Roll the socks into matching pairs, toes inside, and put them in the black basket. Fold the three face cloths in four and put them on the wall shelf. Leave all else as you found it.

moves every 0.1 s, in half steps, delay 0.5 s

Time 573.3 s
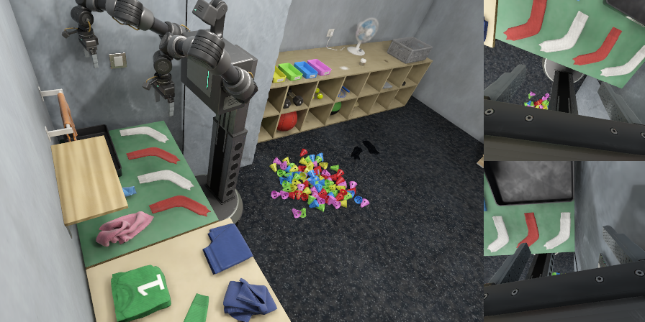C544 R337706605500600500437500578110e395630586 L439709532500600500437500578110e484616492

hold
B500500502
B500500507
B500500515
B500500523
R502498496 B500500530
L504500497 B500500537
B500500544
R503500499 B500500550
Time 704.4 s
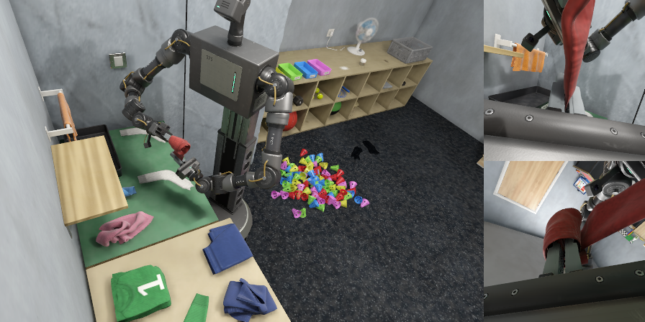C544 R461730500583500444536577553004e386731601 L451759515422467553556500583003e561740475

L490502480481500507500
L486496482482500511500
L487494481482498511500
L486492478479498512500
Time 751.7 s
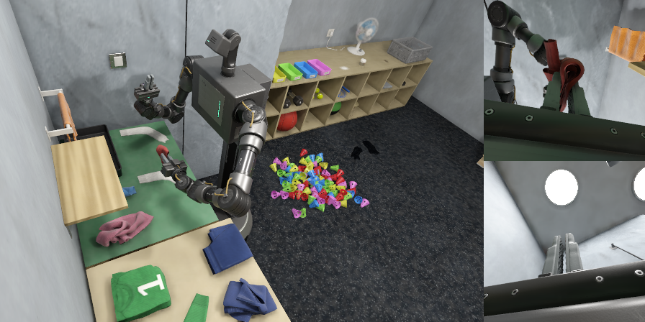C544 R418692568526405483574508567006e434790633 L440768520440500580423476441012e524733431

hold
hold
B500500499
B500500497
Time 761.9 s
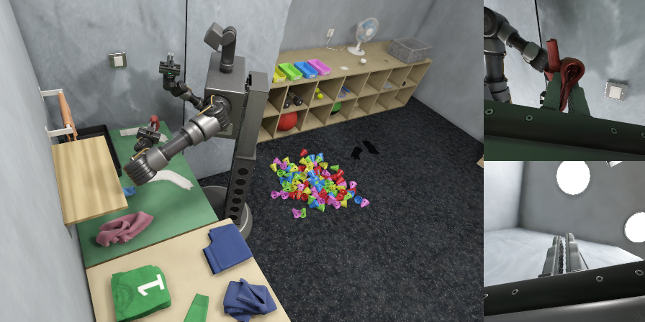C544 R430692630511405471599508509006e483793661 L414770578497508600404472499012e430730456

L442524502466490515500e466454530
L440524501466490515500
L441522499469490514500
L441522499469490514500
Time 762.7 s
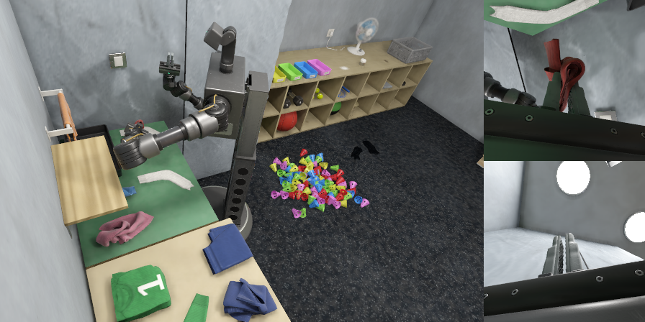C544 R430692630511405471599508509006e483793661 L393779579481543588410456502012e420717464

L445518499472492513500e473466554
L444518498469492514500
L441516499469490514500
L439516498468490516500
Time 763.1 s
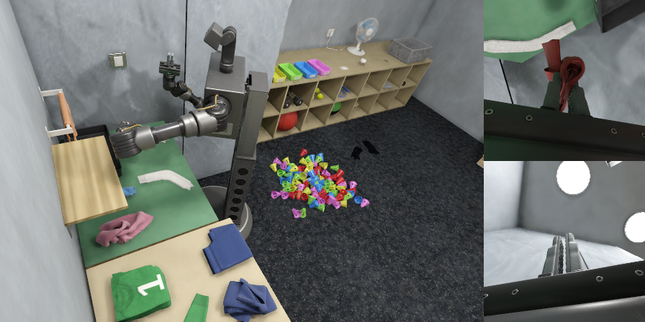C544 R430692630511405471599508509006e483793661 L381783578471558576414449506012e414711472

L440516496468490516500
L438516495468490516500
L440516496470490512500
L440518496473492511500
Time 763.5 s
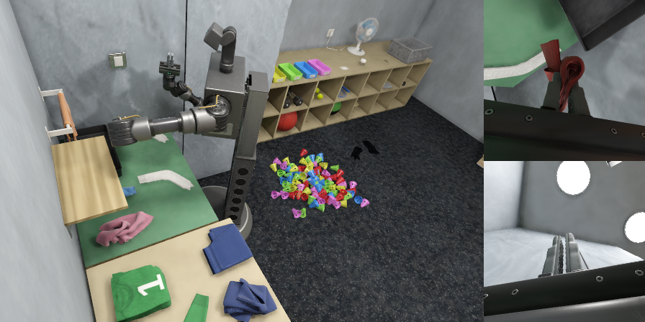C544 R430692629511405471599508509006e483793661 L370787578461568563419443511012e409705482

L442520497474492512500
L444522496480494510500
L446522497485496508500
L447524495490498507500
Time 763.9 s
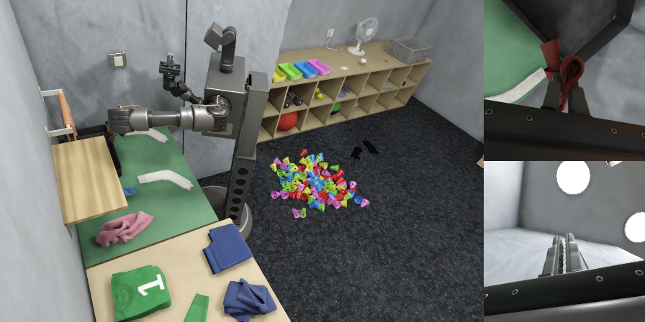C544 R430692630511405471599508509006e483793661 L357790577450575544424438519012e405702496

L451532497494498504500e502548523
L449552496496500503500
L451566497
L456566495
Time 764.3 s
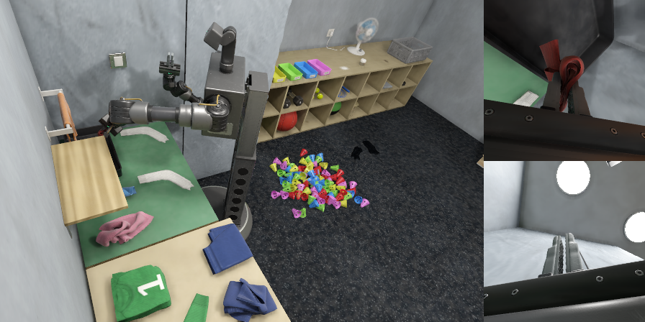C544 R430692630511405471599508509006e483793661 L346794576443577528427437525012e403703509

L469554496
L484532497
L496512500
hold
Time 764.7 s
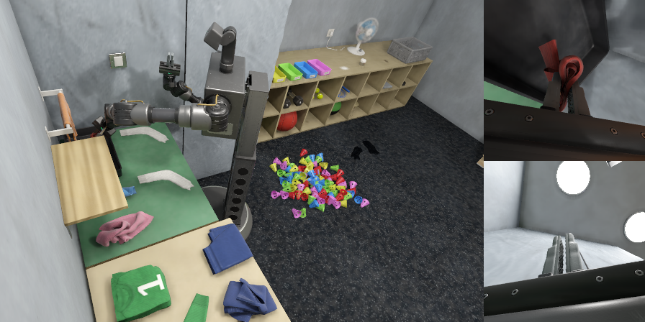C544 R430692630511405471599508509006e483793661 L335801576441577523428436527012e403711515

hold
hold
hold
hold
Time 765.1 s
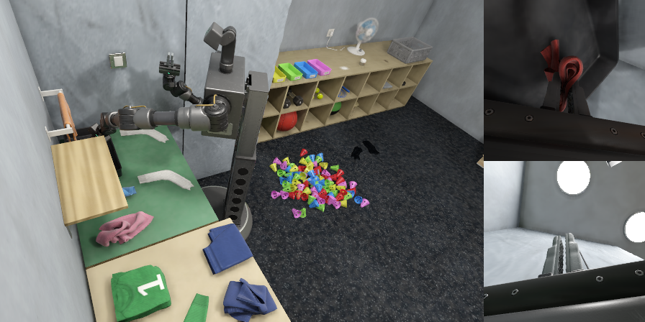C544 R430692630511405471599508509006e483793661 L328812575440577523428436527012e405722522

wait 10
L502506496
L503512493
L505520489
L506522487
L506520487
L507514490
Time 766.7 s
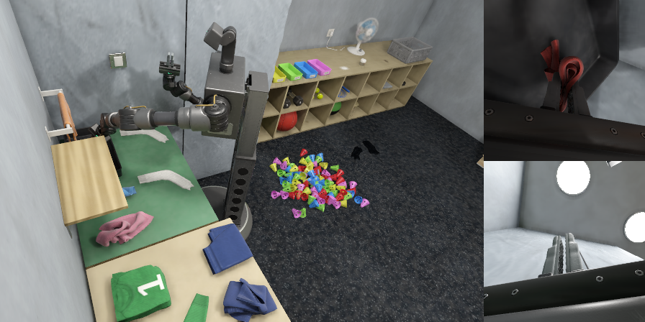C544 R430692630511405471599508509006e483793661 L328812575440577524428436527012e405722522

L504508495
L503504499
hold
hold
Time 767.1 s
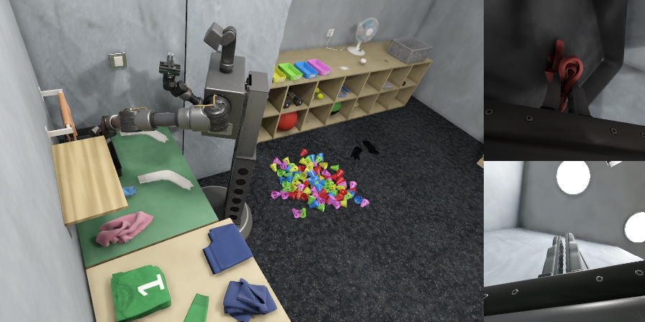C544 R430692630511405471599508509006e483793661 L329816573440577523428436527012e406724521

hold
hold
hold
hold
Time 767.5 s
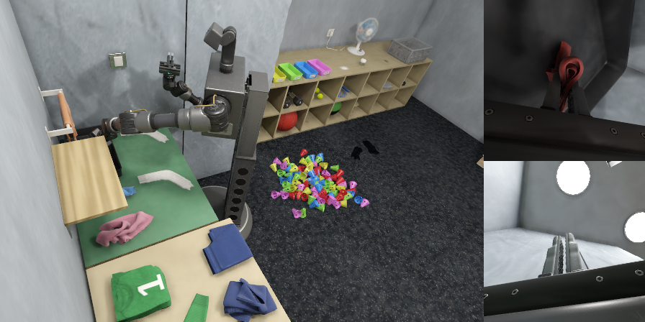C544 R430692630511405471599508509006e483793661 L330818572440577524428436527012e406726520

L499498502
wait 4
L501502498500500500510
L503502499500500500515
L503504499
L503502499499500502523
L505504498
L505502498
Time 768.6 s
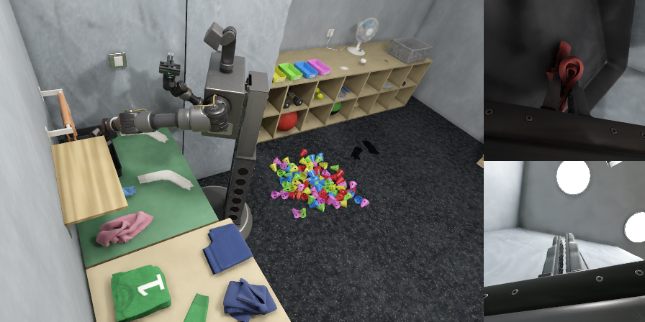C544 R430692630511405471599508509006e483793661 L330817572440577524428436527012e406726520

L509498495
L511494494
L515490492
L518486489500500500503
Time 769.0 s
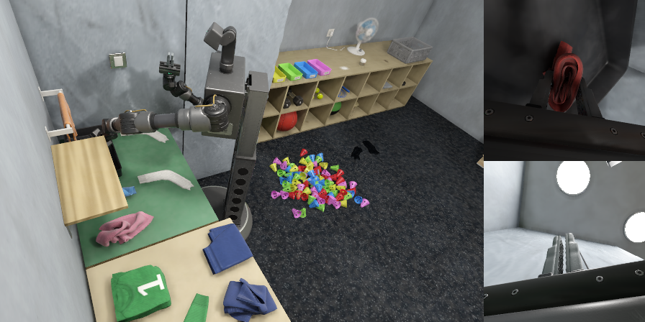C544 R430692630511405471599508509006e483793661 L330818572440577523428436527040e406726520

L524480487
L525476489
L526474492
L526468497
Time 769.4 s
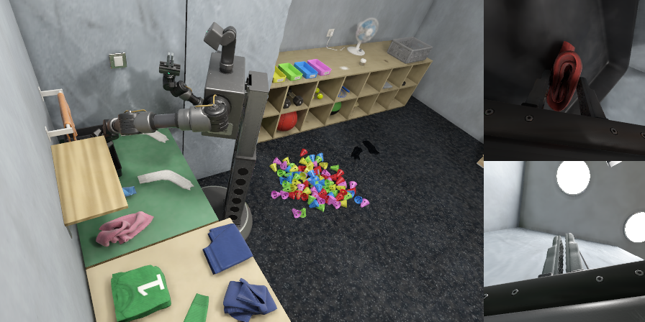C544 R430692630511405471599508509006e483793661 L332818571440576523429435527040e406725518

L530460501
L535446505500500500503
L541432510
L542426515
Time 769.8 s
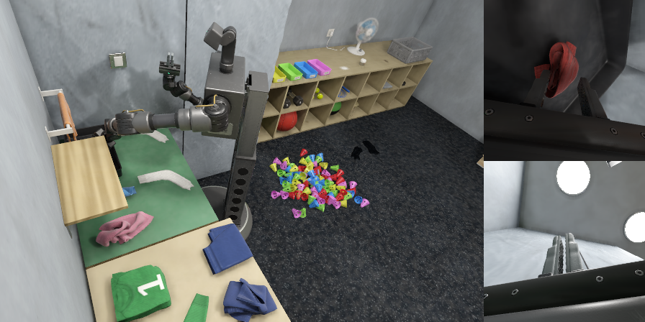C544 R430692630511405471599508509006e483793661 L336815569440576523429435527043e405721512

L535434514
L526452510
L513474506
L504492502
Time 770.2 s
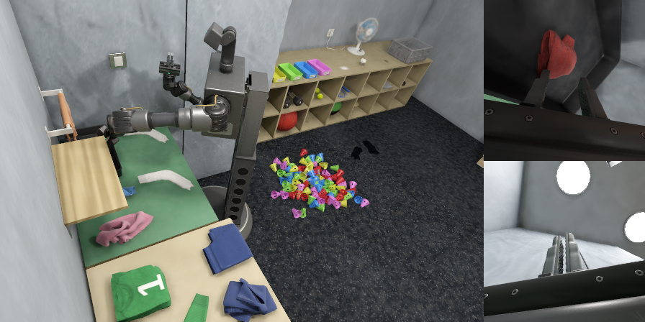C544 R430692630511405471599508509006e483793661 L342806569440576523429435527043e404713507

hold
L500500500
hold
hold
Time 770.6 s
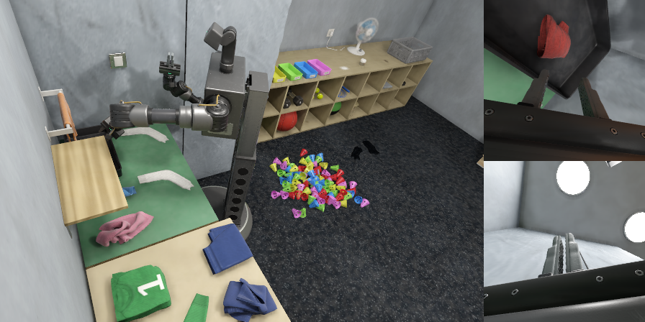C544 R430692630511405471599508509006e483793661 L350794572439576523429435527046e404704504

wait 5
B500500495
B500500483
B500500468
L500500504498502499500 B500500460
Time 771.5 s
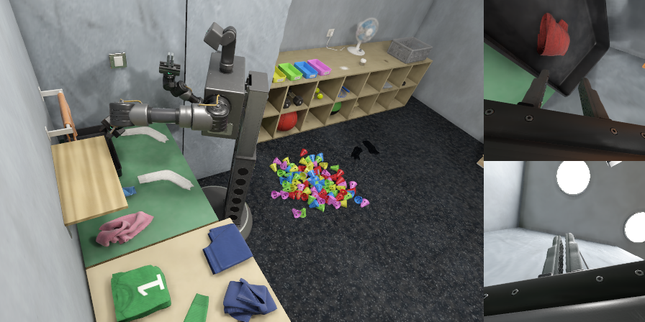C544 R430692630511405471599508509006e483793661 L350793572440576523429435527046e404703505

R502500505 B500500467
B500500483
R500500496 L501500494
hold
L500500496
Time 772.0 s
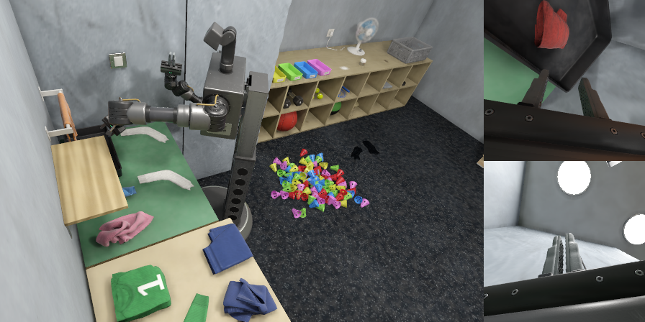C544 R432692633509405470600508505006e486793662 L350793579441576526430435530046e400703510

hold
hold
hold
hold
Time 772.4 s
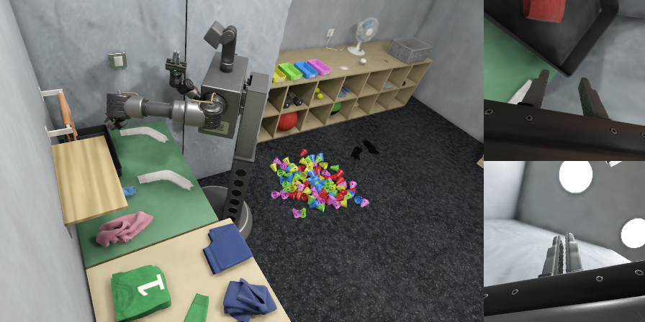C544 R436692639507405470600508499006e492793664 L350793590443577529432436536046e396703517

hold
hold
hold
L515504505497500496500
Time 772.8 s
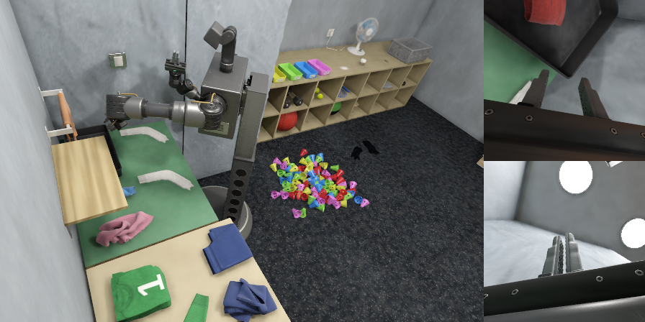C544 R436692639508405470600508499006e491793664 L350793589443577529432436536046e396703517

L534508507495500491500
L561514515492500483500
L581518520489500477500
L596522527486500474500
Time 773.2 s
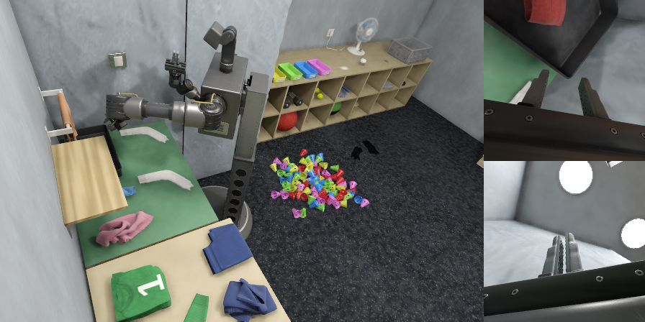C544 R436692638507405470600508499006e491793664 L350793589443577529432436535046e396703517

L601524529486500474500
L600526531486500474500
L591526531485500475500
L584524533487502476500
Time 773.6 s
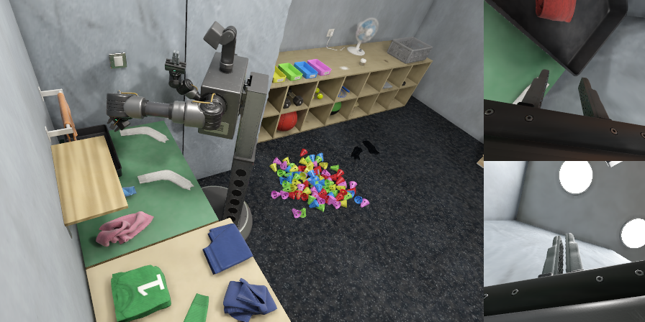C544 R436692638507405470600508499006e491793664 L356794591447581527428441537046e396702519

L582524532487502476500
L582522532486504474500
L582522532486504474500
L580524533487504476500
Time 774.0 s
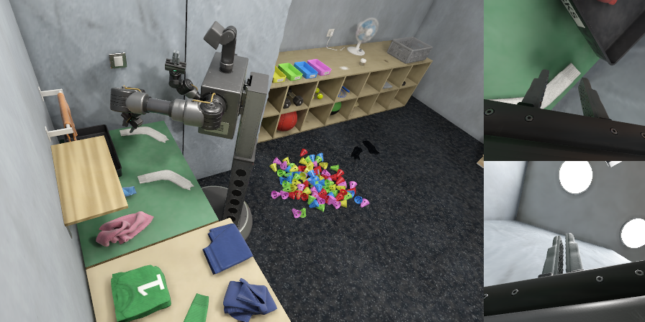C544 R436692638508405470600508499006e491793664 L376799596463591519419458542046e397703530

L580526533488502479500
L577528534490502480500
L572532531491502482500
L563538531494502489500
